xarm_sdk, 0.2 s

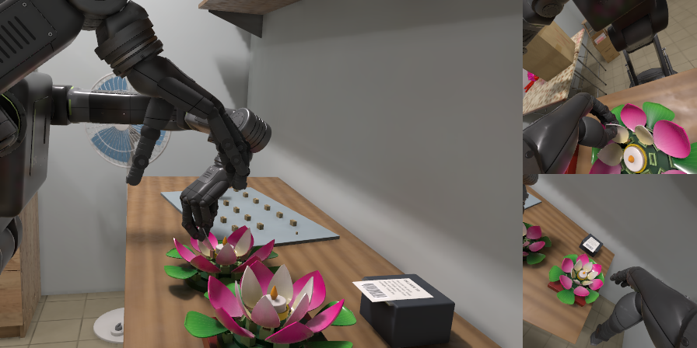R 329 -462 302, 0 0 -100, 100 0 0, 96, tips 15 -12 123, 21 106 124, 4 106 125, -13 107 122, -28 104 102. L 400 -114 110, 8 7 -99, 92 37 10, 0, tips 15 -40 124, 24 -52 125, 6 -52 125, -10 -43 56, -22 -42 51. Base. Camera 270 -1016 425, 26 94 -21, 97 -25 6
right.set_servo_cartesian([329.4, -461.7, 302.0, -179.8, 0.0, 90.0])
right.set_gripper_position(850)
right.move_thumb(15.0, -12.1, 123.1)
right.move_index(21.1, 105.7, 124.2)
right.move_middle(4.0, 106.3, 125.3)
right.move_ring(-12.5, 106.7, 121.6)
right.move_little(-28.1, 104.4, 102.2)
left.set_servo_cartesian([400.3, -114.4, 109.9, 174.2, -1.8, 112.1])
left.set_gripper_position(0)
left.move_thumb(14.8, -40.3, 123.7)
left.move_index(24.3, -51.6, 125.5)
left.move_middle(6.4, -52.1, 125.2)
left.move_ring(-10.1, -42.6, 55.9)
left.move_little(-21.9, -41.6, 51.1)
base.move(0.0, 0.0, 0.0)

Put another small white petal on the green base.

right.set_servo_cartesian([329.3, -462.0, 302.2, -179.8, 0.0, 90.0])
right.move_thumb(14.9, -12.0, 123.1)
left.set_servo_cartesian([401.0, -113.9, 104.5, 174.1, -1.7, 112.3])
left.set_gripper_position(2)
left.move_thumb(15.8, -52.9, 118.9)
left.move_index(22.5, -45.5, 123.2)
left.move_middle(6.1, -46.2, 122.1)
left.move_ring(-10.2, -42.8, 55.7)
left.move_little(-21.5, -41.6, 51.0)
